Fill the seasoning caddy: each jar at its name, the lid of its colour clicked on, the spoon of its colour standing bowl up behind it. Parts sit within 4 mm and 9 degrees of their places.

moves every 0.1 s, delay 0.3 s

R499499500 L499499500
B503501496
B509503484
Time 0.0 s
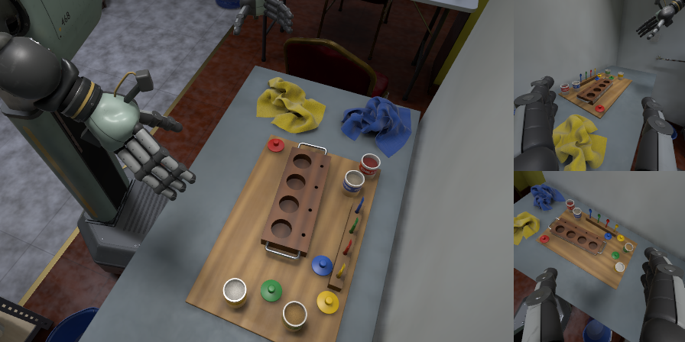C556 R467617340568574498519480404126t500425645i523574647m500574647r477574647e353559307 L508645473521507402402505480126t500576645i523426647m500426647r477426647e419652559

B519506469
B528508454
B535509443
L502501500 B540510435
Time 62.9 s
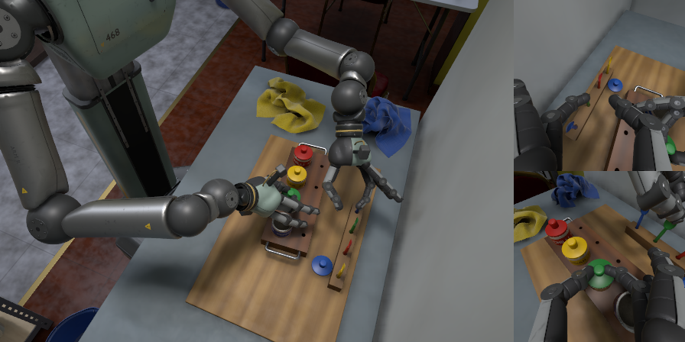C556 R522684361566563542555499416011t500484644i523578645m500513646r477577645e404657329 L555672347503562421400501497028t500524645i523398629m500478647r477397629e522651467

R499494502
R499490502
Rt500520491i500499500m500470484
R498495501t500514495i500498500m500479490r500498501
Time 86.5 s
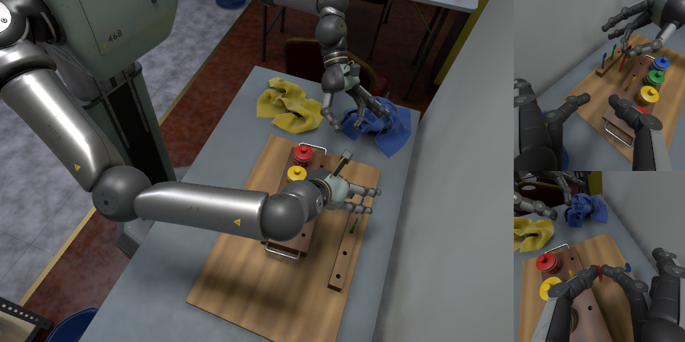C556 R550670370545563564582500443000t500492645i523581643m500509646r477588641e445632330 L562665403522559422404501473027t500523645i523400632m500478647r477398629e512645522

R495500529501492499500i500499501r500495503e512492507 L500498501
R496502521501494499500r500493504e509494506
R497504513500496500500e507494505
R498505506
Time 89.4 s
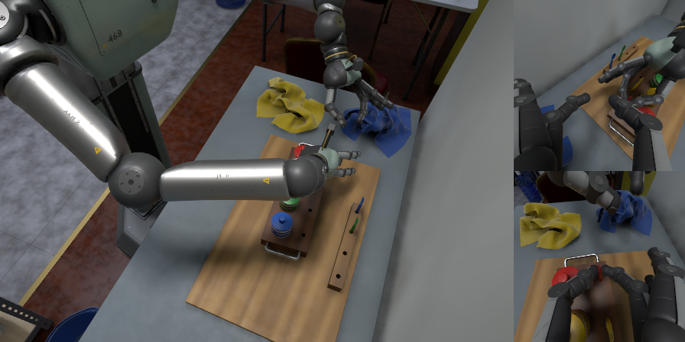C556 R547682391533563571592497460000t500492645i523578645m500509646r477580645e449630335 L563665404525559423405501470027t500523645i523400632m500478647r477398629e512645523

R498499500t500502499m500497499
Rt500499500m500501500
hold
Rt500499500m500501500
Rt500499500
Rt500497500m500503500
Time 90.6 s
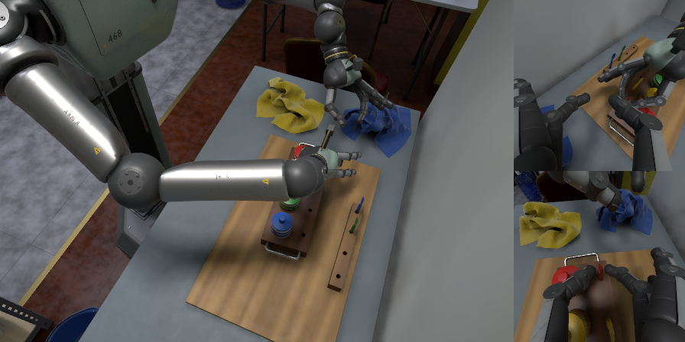C556 R547683391533563571592497460016t500483645i523587641m500517646r477589640e449630335 L563665404525558423405501470027t500523645i523400632m500478647r477398629e512645523

R487473483500503500500t500498500m500501500 L501503484500505500500
R479479477501509499500t500494500m500505500 L503507469501509500500
R472488473502515499500t500491500i500502499m500508500 L505511457502512500500
R468493471502517499500t500489500m500511500 L506513450503514500500
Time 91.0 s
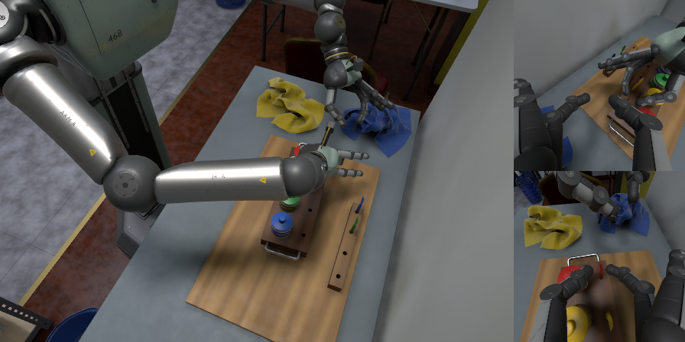C556 R544674386534563570591497458019t500481645i523601630m500518646r477601631e445629329 L563666401522558422404501473027t500523645i523400632m500478647r477398629e513646520

R468493471501518499500t500488500m500512500 L506513449503515500500
R467494471501518499500t500488500m500512500e446513482 L506512453502514501500
R467494472501518499500t500489500m500510500e446509485 L505510460502512501500
R468494472501518499500e448506488 L503507469502509500500
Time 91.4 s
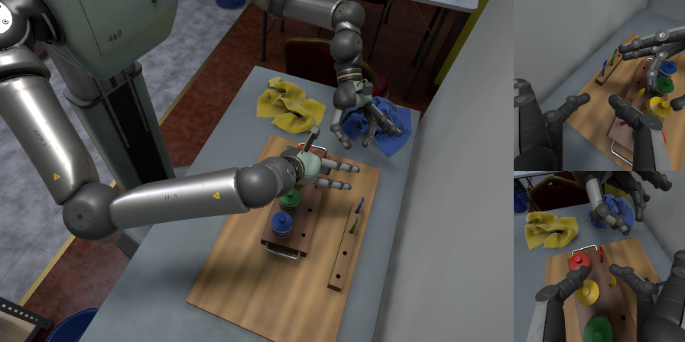C556 R532670373551561560578497437039t500471645i523603629m500528647r477602629e423639319 L566672380506561421400501493027t500523645i523400632m500478647r477398629e524647498

R468495472502518499500 L502505478501506500500
R468495472501518498500 L501504486500504500500
R468494472501517498500 L501502491
R468494472501517499500 L500500496500501499500
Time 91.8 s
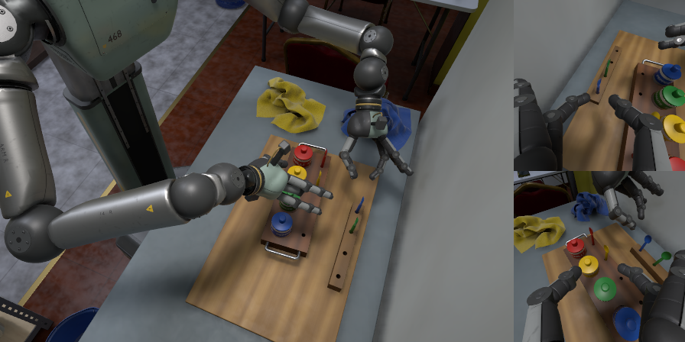C556 R520668362565560546560496420057t500462645i523603629m500537647r477602629e399642313 L568675367494563423400500507027t500523645i523400632m500478647r477398629e529643480

R470495473501517499500 L499500499
R473496476501516499500 L500500500500500500500
R478497480501513499500
R483497485500510500500
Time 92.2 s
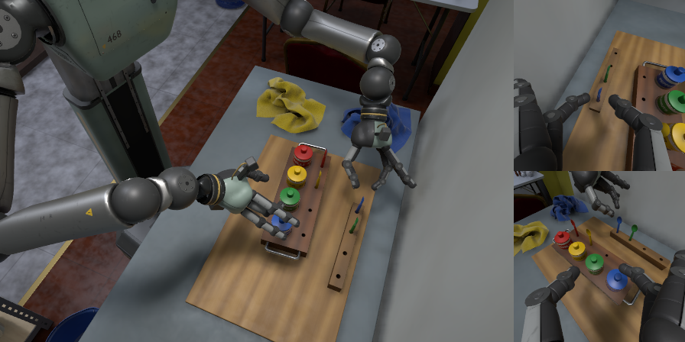C556 R505666348578558526534497406059t500461645i523603629m500538647r477602629e377639312 L568677363492563423401500511027t500523645i523400632m500478647r477398629e530642477

R487497489500508500500
R491498493500505500500
R494499496500503499500
R497499498
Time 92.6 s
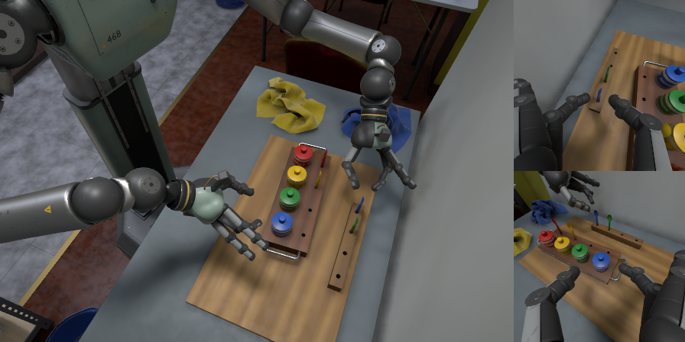C556 R498665340581557513518498402059t500461645i523603629m500538647r477602629e366635312 L568677363492563423401500510027t500523645i523400632m500478647r477398629e530642477

R498499500500501500500
hold
hold
hold
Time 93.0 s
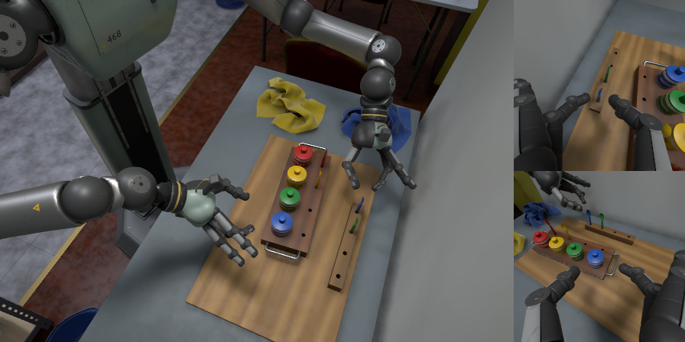C556 R496664339582556511515498401059t500461645i523603629m500538647r477602629e364634312 L568677363492563423401500510027t500523645i523400632m500478647r477398629e530642477

hold
hold
R500500502 L499499502
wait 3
L499503498
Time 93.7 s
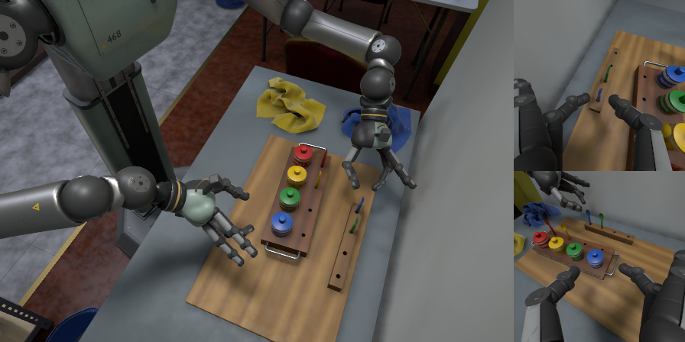C556 R496665339582557511515498401059t500461645i523603629m500538647r477602629e364634312 L568677363492563423401500510027t500523645i523400632m500478647r477398629e530642477

L498507494
L498512490
L498514489t500498500i500497497m500502500
L497512491t500495500m500506500
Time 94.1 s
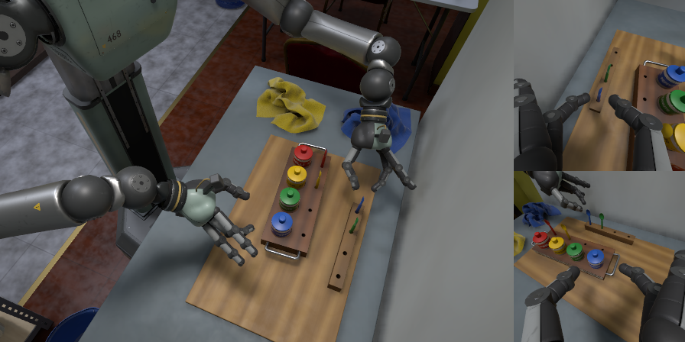C556 R496665339582557511515498401059t500461645i523603629m500538647r477602629e364634312 L568678362492563423401500510027t500523645i523400632m500478647r477398629e530642476

L498508494
L499505497t500495500i500497497m500506500
L499501499t500495500m500506500
Lt500495500m500506500
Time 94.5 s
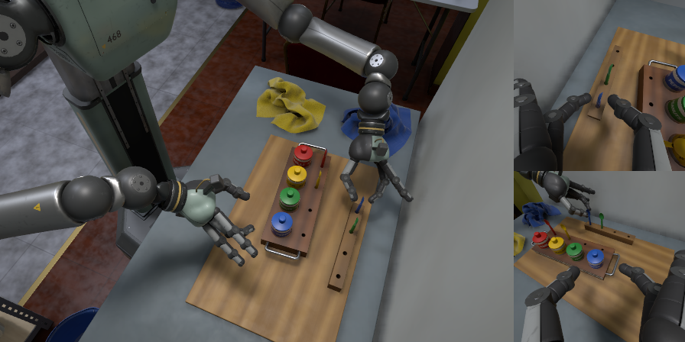C556 R496665339582557511515498401059t500461645i523603629m500538647r477602629e364634312 L568684357492563423401500510018t500519645i523401632m500483647r477398629e529643472

L499499501t500495500m500506500
Lt500495500m500506500
Lt500495500m500506500
Lt500495500m500506500
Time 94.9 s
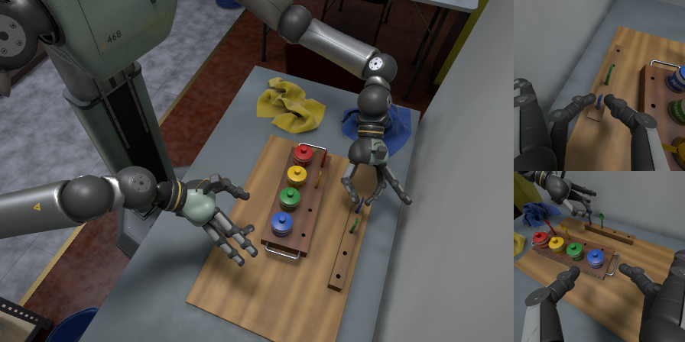C556 R496665339582557511515498401059t500461645i523603629m500538647r477602629e364634312 L567684357492563423401500510008t500515645i523401633m500489647r477398629e528643472

Lt500498499m500503498
Lt500496498i500497498m500508496r500502502
Lt500493496i500501501m500512493r500505504
L499498501t500491496i500505504m500513494r500506505
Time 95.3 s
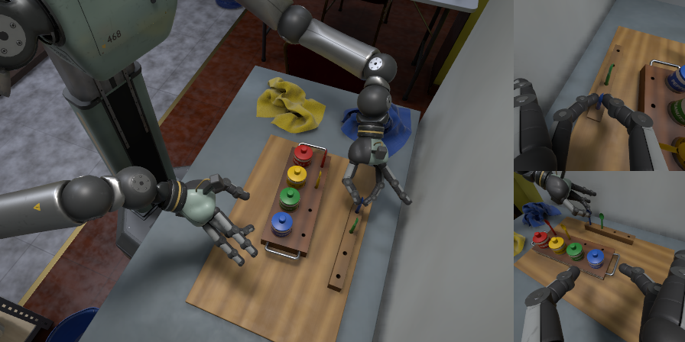C556 R496665339582557511515498401059t500461645i523603629m500538647r477602629e364634312 L567684357492563423401500510002t500512646i523401633m500492648r477398629e528643472

L499493501i500507506m500513494r500506505
L499485501i500507505r500506505
L499474500i500506504r500507505
L496467499r500507504
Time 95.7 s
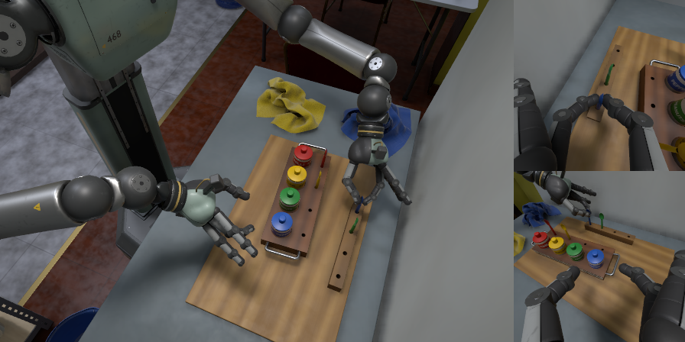C556 R496665339582557511515498401059t500461645i523603629m500538647r477602629e364634312 L567683357492563423401500510000t500511645i523405636m500493646r477404634e529643472

L482472493500502500500r500507504
L468483486500503500500i500498499r500507504
L458494481500503500500r500507504
L455499479500503500500
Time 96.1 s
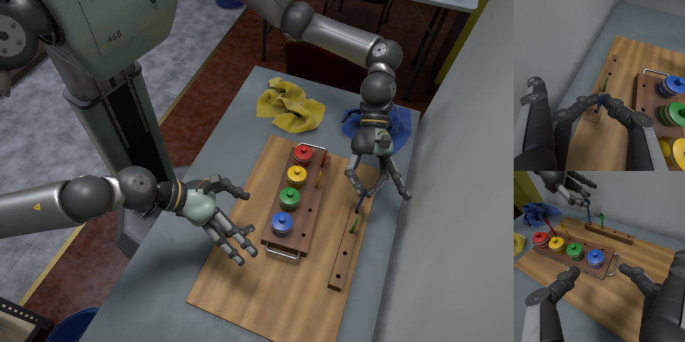C556 R496665339582557511515498401059t500461645i523603629m500538647r477602629e364634312 L564672355491563423401500511000t500511645i523414642m500493646r477411639e530641471

L455501480500504501500r500506503
L459501482r500506503
L466501486500503500500
L473501490
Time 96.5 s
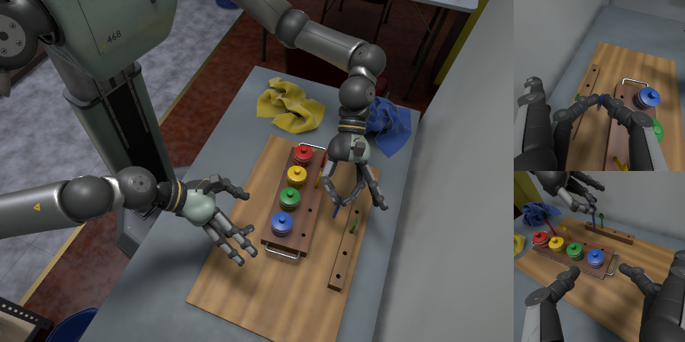C556 R496665339582557511515498401059t500461645i523603629m500538647r477602629e364634312 L544671345487564424401500517000t500511645i523412641m500493646r477419643e526645467

L480502492500502500500
L488505496
L494505498
L498505500
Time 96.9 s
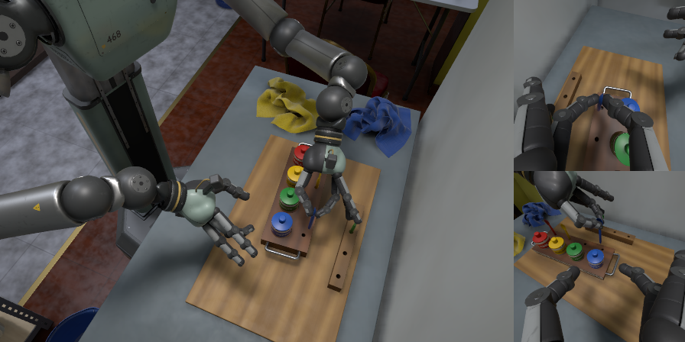C556 R496665339582556511515498401059t500461645i523603629m500538647r477602629e364634312 L533672341485564425402500519000t500511645i523412640m500493646r477422645e523648463

hold
L500501502
hold
hold
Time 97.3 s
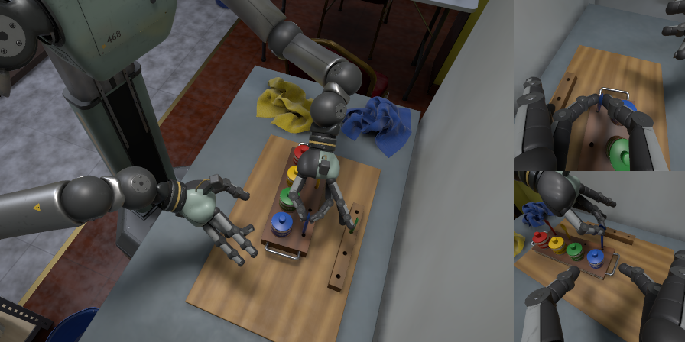C556 R496665339582557511515498401059t500461645i523603629m500538647r477602629e364634312 L532674340485564425402500520000t500511645i523412640m500493646r477422645e522649463

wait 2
L500503501499501499500
L500506501499503499500
L500508501
L500508501
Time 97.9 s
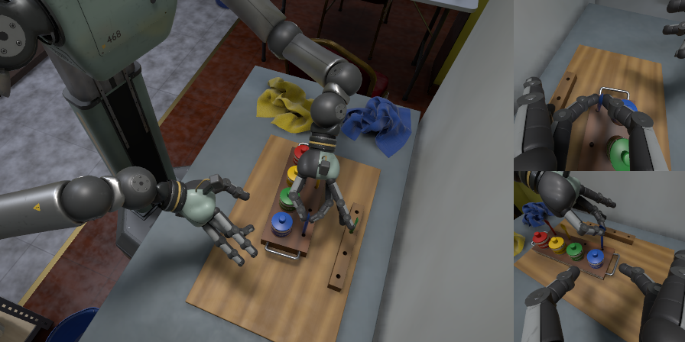C556 R496665339582556511515498401059t500461645i523603629m500538647r477602629e364634312 L532676340484564424402501521000t500511645i523412640m500493646r477422645e522650463

L499512501
L499514501e499501502
L499511501e500500501
L500505502
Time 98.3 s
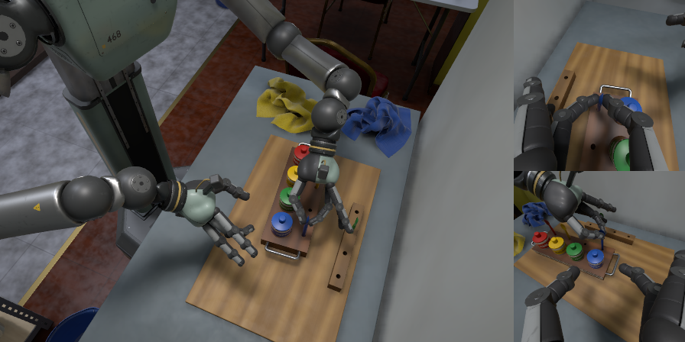C556 R496665339582557511515498401059t500461645i523603629m500538647r477602629e364634312 L532680340483563425402501522000t500511645i523412640m500493646r477422645e521651463

L500501502
hold
hold
Lt500493497m500509496
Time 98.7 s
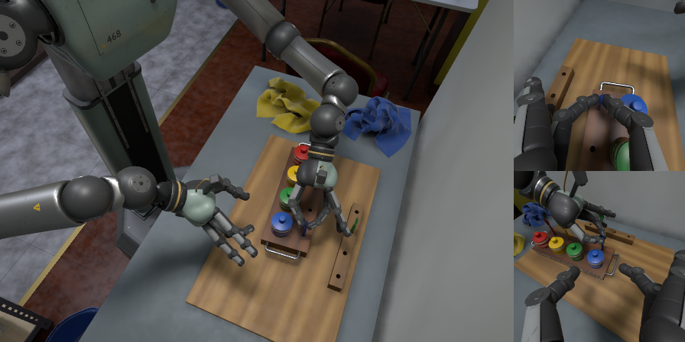C556 R496665339582557511515498401059t500461645i523603629m500538647r477602629e364634312 L532683340483563424402501522000t500511645i523412640m500493646r477422645e521651464

L499499501t500498499m500503499
Lt500501500m500499500
hold
L500499501t500501500
Lt500501500m500499500
Lt500503500m500497500
Lt500508500i500495497m500491500r500492496
Lt500507500i500494496r500484491
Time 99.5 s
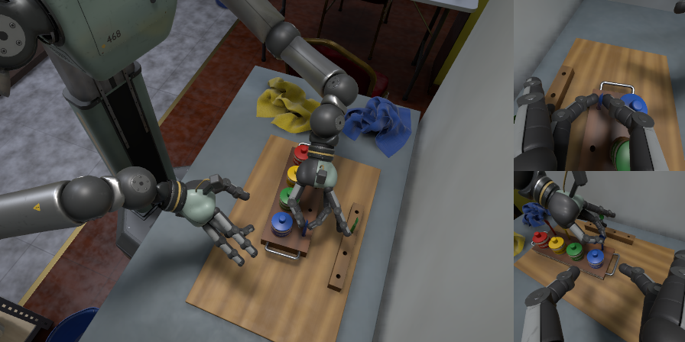C556 R496665339582557511515498401059t500461645i523603629m500538647r477602629e364634312 L532683340483563425402501522003t500513645i523412640m500492647r477422645e521651464

L500498501t500504500i500489491m500494500r500483491
L500492504t500501500i500491493r500484490
L502484508i500491493r500489492
L508474512500499500500r500493494
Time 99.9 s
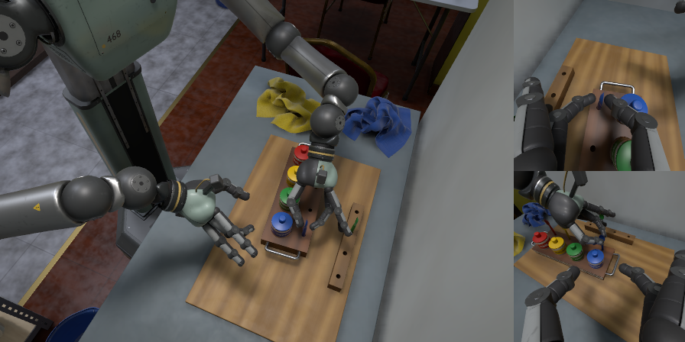C556 R496665339582556511515498401059t500461645i523603629m500538647r477602629e364634312 L532683340483563425402501522017t500519645i523408638m500484647r477413640e521651464

L516469515t500501500m500498500
L532475514500497500500t500504500i500498498m500495500
L546486511500495500500m500496500r500497497
L547499509501495501500
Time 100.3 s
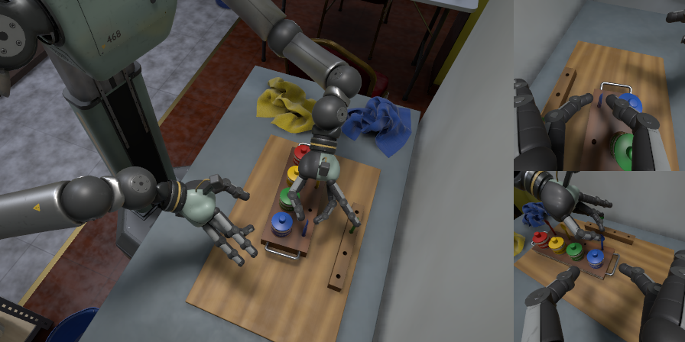C556 R496665339582556511515498401059t500461645i523603629m500538647r477602629e364634312 L536673344484563424402501521019t500519645i523399631m500483647r477400631e524648466

L540507508501495501500i500497497
L529512506500496500500
L520512505500497499500
L512509504
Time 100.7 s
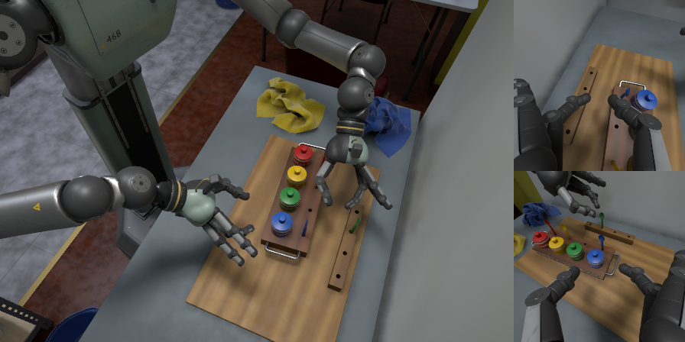C556 R496665339582557511515498401059t500461645i523603629m500538647r477602629e364634312 L553671348488564424401500515026t500523645i523400631m500479647r477399631e529642466

L507505503500499500500
L504503502
hold
hold
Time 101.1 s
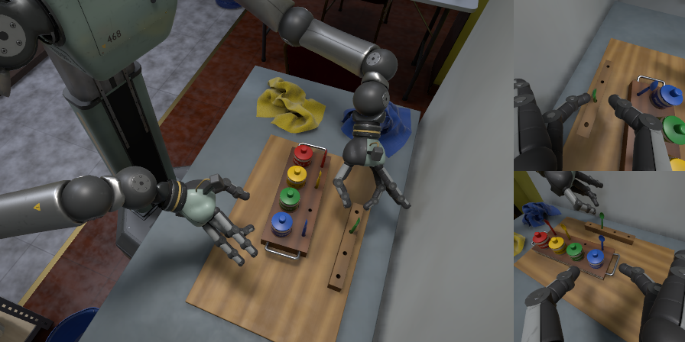C556 R496665339582557511515498401059t500461645i523603629m500538647r477602629e364634312 L561676349491564424401500511026t500523645i523400631m500479647r477399631e529641466

hold
hold
L500503497
L501508493
L500513489
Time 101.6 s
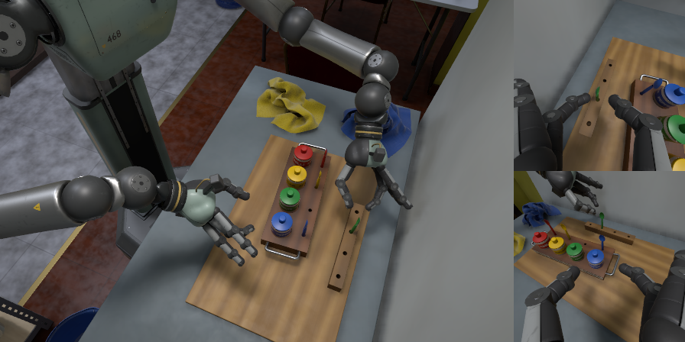C556 R496665339582557511515498401059t500461645i523603629m500538647r477602629e364634312 L562676349492564424401500511026t500523645i523400631m500479647r477399631e529641466

L499515487t500498500i500498498m500502500r500498498
L499512490t500495500m500505500
L498509493m500505500
L499504497t500495500m500505500
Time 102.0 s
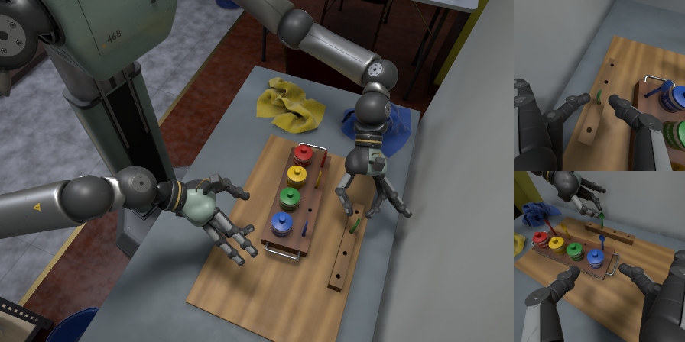C556 R496665339582557511515498401059t500461645i523603629m500538647r477602629e364634312 L563682345491564424401500511026t500523645i523400631m500479647r477400631e528641462

L499501499t500495500m500505500
Lt500495500m500505500
Lt500495500m500505500
Lt500495500m500506500
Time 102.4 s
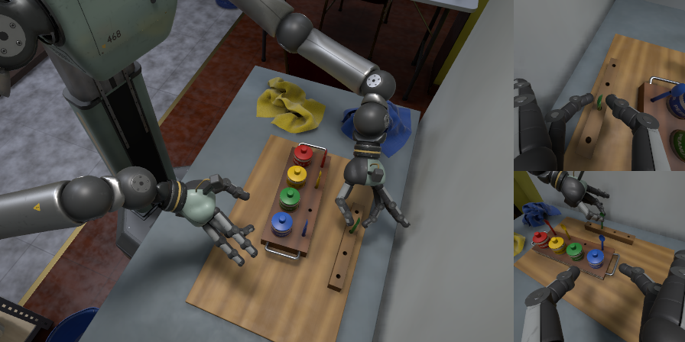C556 R496665339582556511515498401059t500461645i523603629m500538647r477602629e364634312 L563685342491564424401500511014t500517645i523400632m500485647r477400632e527642459

Lt500495500m500506500
Lt500495500m500506500
Lt500495500m500505500
Lt500497498m500505497
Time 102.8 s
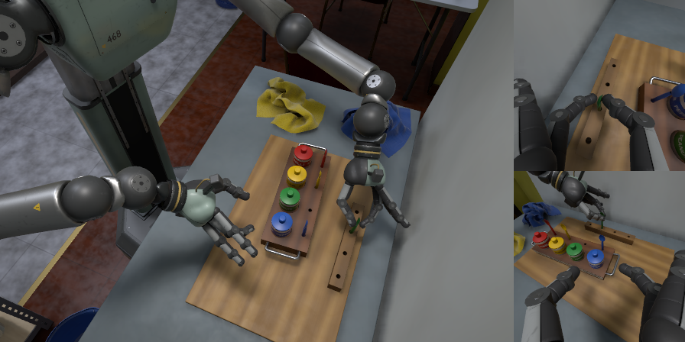C556 R496665339582557511515498401059t500461645i523603629m500538647r477602629e364634312 L562685342492564424401500511004t500512645i523400632m500491647r477400632e527642459

Lt500494497i500500499m500510495r500500499
Lt500492495i500504503m500514492r500504503
L500493501t500492496i500506505r500506505
L500484501t500491497i500505504m500514494r500505504
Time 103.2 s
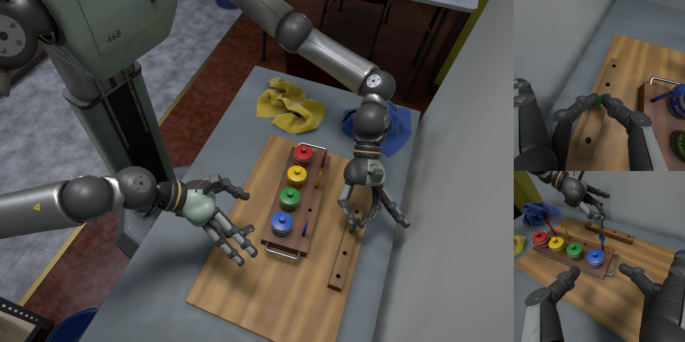C556 R496665339582557511515498401059t500461645i523603629m500538647r477602629e364634312 L562685342492564424401500511001t500511645i523402633m500492647r477402633e527642459

L499473502i500503502m500513494r500504502
L495467504i500503502r500503502
L482472511500501500500
L469484519500503500500t500492496i500503502r500505503
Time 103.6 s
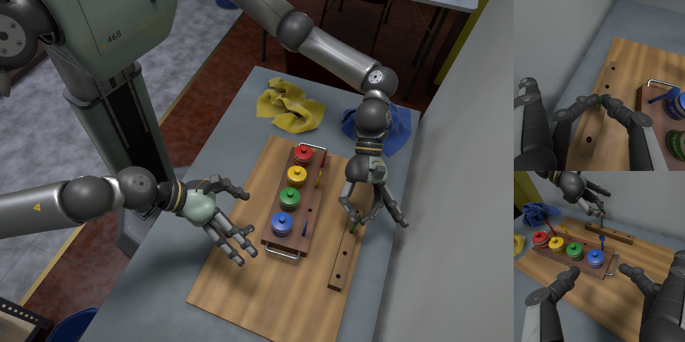C556 R496665339582557511515498401059t500461645i523603629m500538647r477602629e364634312 L562678342492564424401500511000t500510645i523408638m500493647r477409638e528640460

L462495524500505500500
L462500524500505500500e493514526
R500499501 L466502520500504500500r500503502
L472502516500503501500
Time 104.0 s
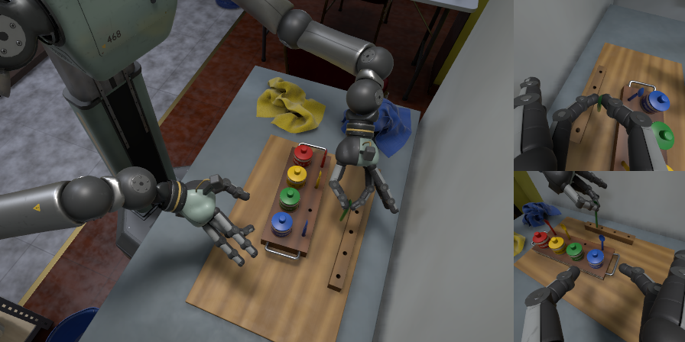C556 R496665339582556511515498401059t500461645i523603629m500538647r477602629e364634312 L551671349489564424401500515000t500510645i523412640m500493647r477413641e527644468

L481503512500502501500
L487505508500502500500
L493505504i500501500r500499499
L497505502
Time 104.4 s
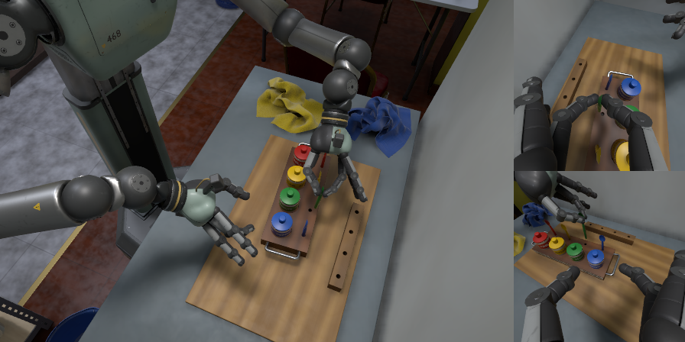C556 R496665339582557511515498401059t500461645i523603629m500538647r477602629e364634312 L538672356486564425402500519000t500510645i523412641m500493647r477416643e524649476

L500503502i500501501r500499499
L500501501i500504502r500502501
L500500501
Li500501500r500503502
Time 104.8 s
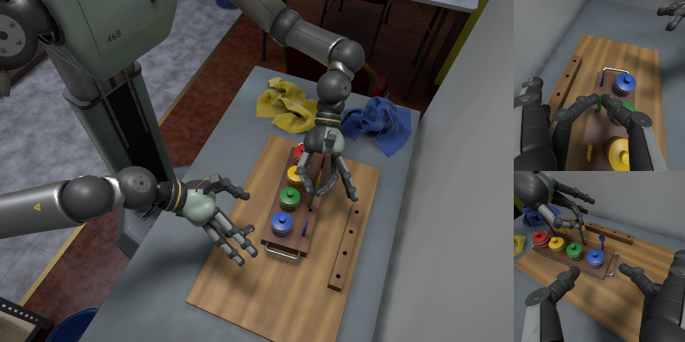C556 R496665339582557511515498401059t500461645i523603629m500538647r477602629e364634312 L537674357485564425402500520000t500510645i523413641m500493647r477416642e523650477

Li500501500r500502501
Li500503501
hold
Li500504502
L499500501
L499502500498500497500
L498506500497500495500
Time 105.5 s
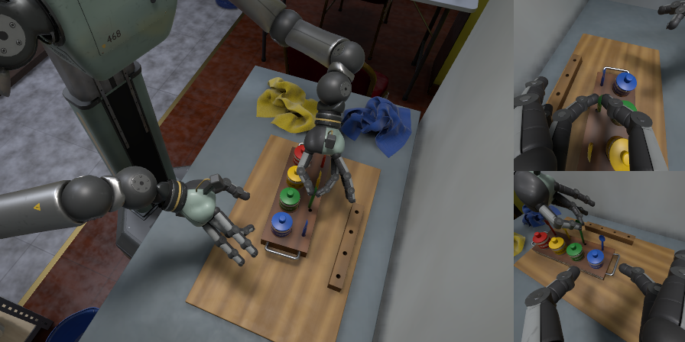C556 R496665339582557511515498401059t500461645i523603629m500538647r477602629e364634312 L538675357485564425402500520000t500510645i523420644m500493647r477419644e523650477

L498508501498500496500
L499509501
L500512501
L500514501
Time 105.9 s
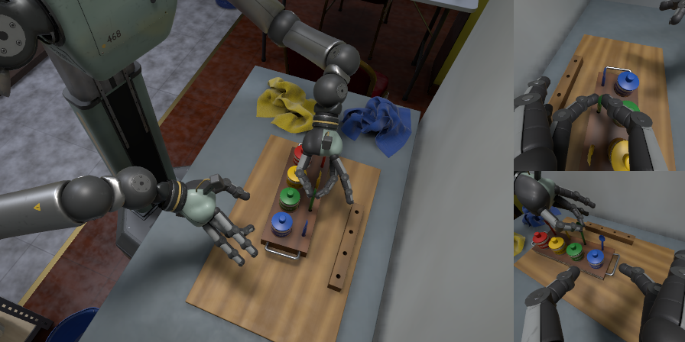C556 R496664339582557511515498401059t500461645i523603629m500538647r477602629e364634312 L537677357488563423402506520000t500510645i523422645m500493647r477419644e521652479

L499511501
L499505501
hold
hold
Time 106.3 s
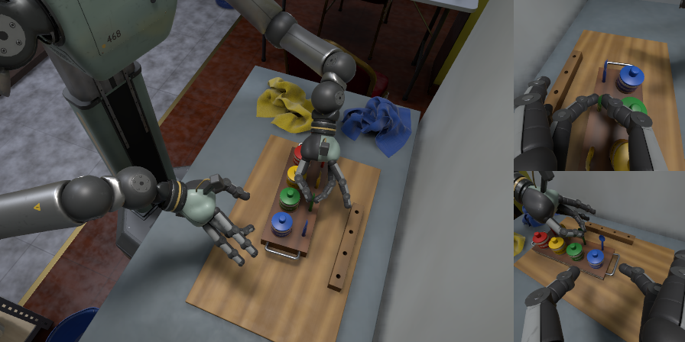C556 R496665339582557511515498401059t500461645i523603629m500538647r477602629e364634312 L537682357488563423402506520000t500510645i523422645m500493647r477419644e520654480

hold
hold
L500501501
hold
hold
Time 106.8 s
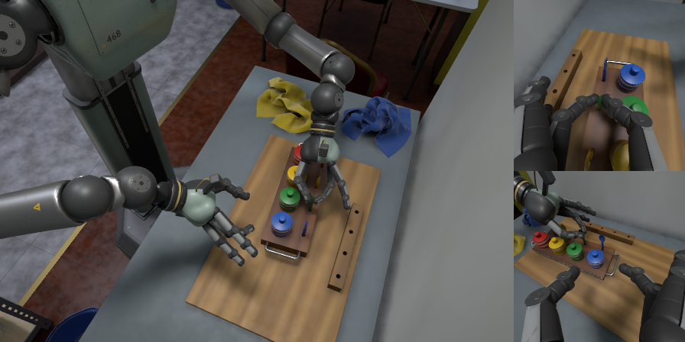C556 R496665339582557511515498401059t500461645i523603629m500538647r477602629e364634312 L537683357488563423402506520000t500510645i523422645m500493647r477419644e520654480

L500500502t500494498i500501500m500510496r500501500
Lt500498499i500501500m500504499
Lt500501500i500499500m500499500r500499500
L499500501i500499500r500499500
Lt500501500
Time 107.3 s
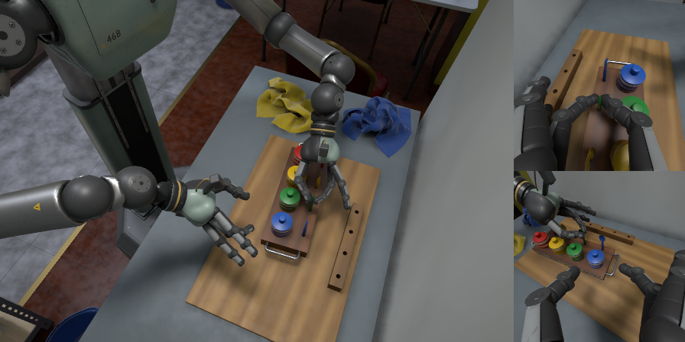C556 R496665339582557511515498401059t500461645i523603629m500538647r477602629e364634312 L538683357488563423402506520000t500510645i523423645m500492647r477420644e520654480

Lt500501500m500499500
Lt500503500m500497500
Lt500508499i500492496m500492499r500493496
Lt500507500i500486492r500489493
